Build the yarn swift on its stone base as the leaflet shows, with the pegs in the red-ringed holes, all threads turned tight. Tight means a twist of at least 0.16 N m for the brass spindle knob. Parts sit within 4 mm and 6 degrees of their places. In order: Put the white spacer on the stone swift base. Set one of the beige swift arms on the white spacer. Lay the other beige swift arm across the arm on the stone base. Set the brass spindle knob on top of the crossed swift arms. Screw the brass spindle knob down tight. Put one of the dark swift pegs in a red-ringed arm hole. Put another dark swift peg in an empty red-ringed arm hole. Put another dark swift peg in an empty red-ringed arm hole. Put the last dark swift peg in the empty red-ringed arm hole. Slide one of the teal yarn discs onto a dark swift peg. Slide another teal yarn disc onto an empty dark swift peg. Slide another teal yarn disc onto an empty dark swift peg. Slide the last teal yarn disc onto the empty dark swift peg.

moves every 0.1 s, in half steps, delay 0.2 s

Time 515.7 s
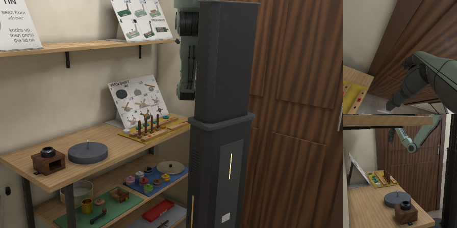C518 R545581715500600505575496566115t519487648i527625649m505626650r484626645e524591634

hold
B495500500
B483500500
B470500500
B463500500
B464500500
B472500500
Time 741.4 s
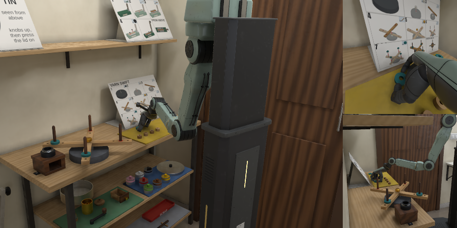C518 R456669701457591499496499600023t523526628i522585630m508552590r486549579e519628593

Rt499500500i500499500
Rt499502499i500497499m500500497r500500497
Rm500499496
Rt500503500r500500496
Rt500503500i501497499m500500496r500500497
Rm500500496r500500497
Rm500500496r500500497
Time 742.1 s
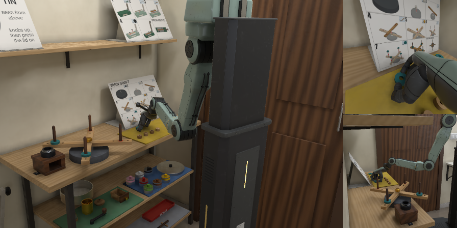C518 R456669701458591499496500600019t523528628i523582630m508551586r486549576e519628593

Rm500500496r500501497
R498500500
R498492500m500501498r500501497
R500480502500498500500t499501500m500501498r500501498
R500466500500492500500t499500500i500497500m500501500r500500499
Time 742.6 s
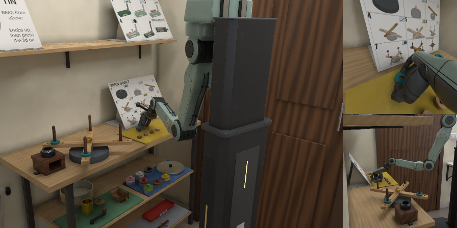C518 R456669701458591498496500600019t523529629i523583630m508552580r486550571e519628593

R490454492500484500500m500500502r500500502
R475446477500476500500
R456444462500472500500t500501499m500500502r500499502
R444444448500470500500
R435444441498470500500
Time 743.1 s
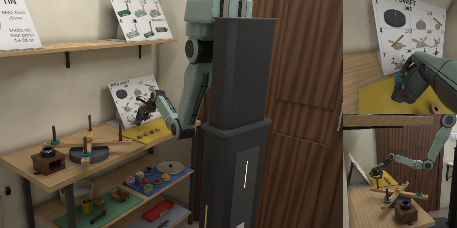C518 R453659698458591494485500599020t523528629i523582631m508553580r486550571e519627595

R433444439498468500500t500502499
R433444439498468500500i500497499m500500499r500501499
R433444439498466500500t500504499i500495499m500500498r500501498
R431446439498466500500
R431448439498466500500m500500498r500501498
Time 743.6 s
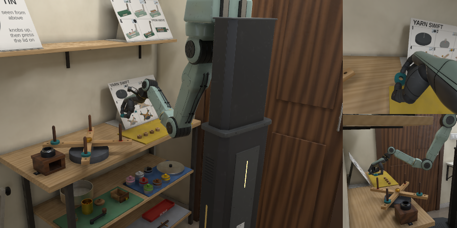C518 R437644682462591483457500590020t523529629i523582631m508553581r486550572e514625596

R429450437498466502500
R429452435498466502500
R429454435500466500500
R429454435500466500500
R429456435498468500500
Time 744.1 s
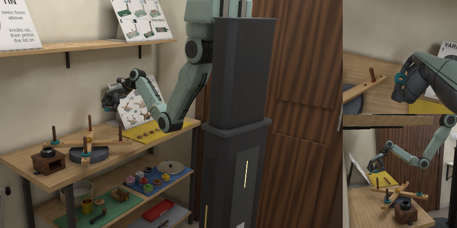C518 R416628662471591470428500570020t523529629i523582631m508553578r486551569e504621601

R431462439498472500500
R444474450498474502500
R465492468498478502500
R481514485500482500500
R494536496500486500500t500503499i501496499
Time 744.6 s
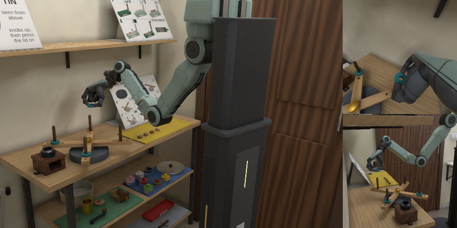C518 R400619647480591464413500549020t523529629i523582631m508553578r486551569e491614604

R500542500498492502500t500502499i500497499m500500501r500499501
R500534500m500500502r500499502
R500520500
Rm500500502r500500502
hold
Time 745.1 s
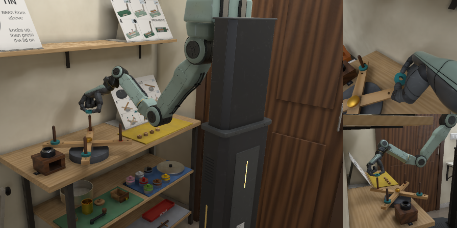C518 R397627644483590461408500539020t523529629i523582631m508553580r486550571e491614604

hold
R500508500m500500501r500499501
R498516500
R498522500
R500526500
R502534500
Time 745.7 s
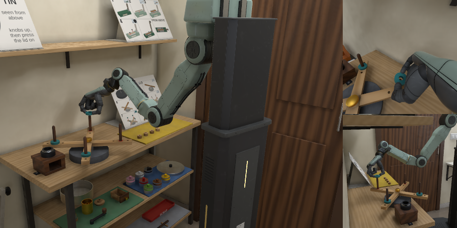C518 R397630644483590461408500539020t523529629i523582631m508553582r486549573e492615603

R500542500
R500554500502500500500
R500562500
R500556500
R500546500
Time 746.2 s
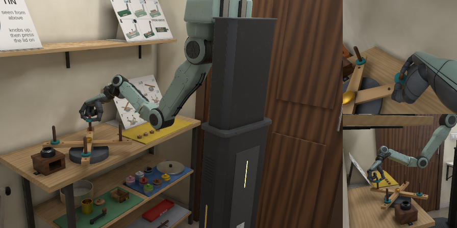C518 R397641645483591461408500539020t523529629i523582631m508553582r486549573e494617601

R502534500
R502520500
R500508500
hold
hold
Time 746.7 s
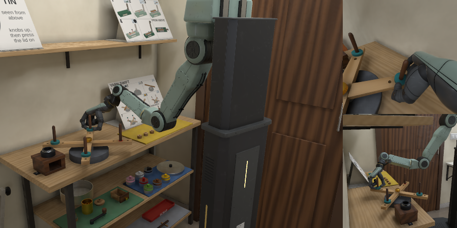C518 R397652645483591461408500539020t523529629i523582631m508553582r486549573e496619599

R500500500t500501499i500497499
Rt500501500i500499500
Rt500499500i500501500
hold
Rt500499500i500501500
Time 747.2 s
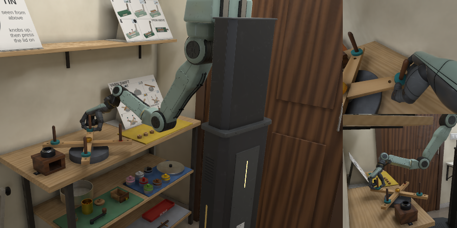C518 R397652645483591461408500539020t523529629i523583631m508553582r486549573e496619599

Rt500499500i500501500
Rt500496500i500503500
Rt499493502i499507500m500500502r500500502
Rt499495501i499506500m500500505r500499504
Rt499498500i499503500m500500506r500499505
Rr500499504
Rm500500503
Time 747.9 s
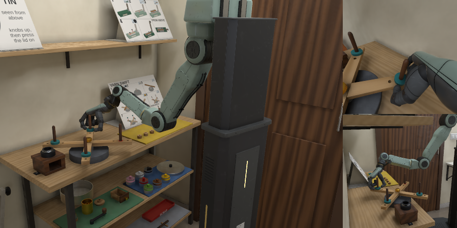C518 R397652645483591462408500539031t522521630i522591631m508553585r486549576e496619599

R500498500r500500502
R502492506
R507484514t500500501i500500501
R511468524
R513454531500504500500
R513452525498512500500
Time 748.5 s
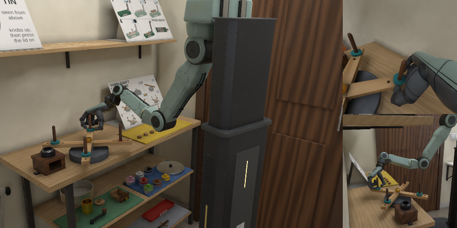C518 R398651646483591462408500539031t522522630i522591632m508553589r486548580e495618600

R517460517498518500500
R535474530500522498500
R554486552500524498500
R569498565500528500500
R577506571500530500500
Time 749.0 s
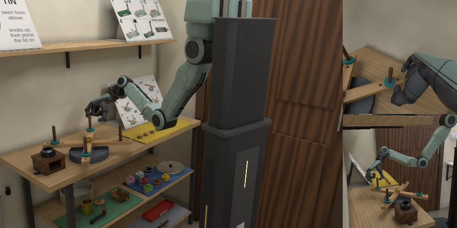C518 R403640654478591464414500551031t522521631i522591632m508553589r486548580e497618602

R577508571500530500500
R575508571500530500500
R575508571500530500500
R575508571500532498500
R575508571500532498500
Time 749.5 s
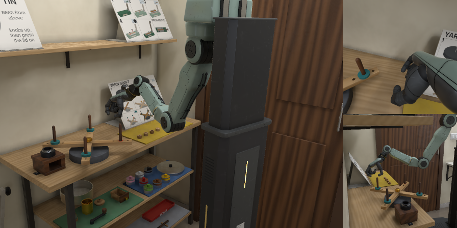C518 R423640674469590471432500573031t522521631i522591632m508553589r486548580e507621603

R575508571502530500500
R575510571502530498500
R575512571502532498500
R575512571500532500500
R575514571500532500500
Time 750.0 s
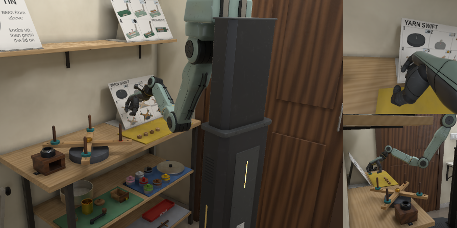C518 R444643694462590481456500590031t522521631i522591632m508553589r486548580e515622605

R575512571502532498500
R575514571502532498500
R573514571502532498500
R573516571502532498500
R573516571502532500500
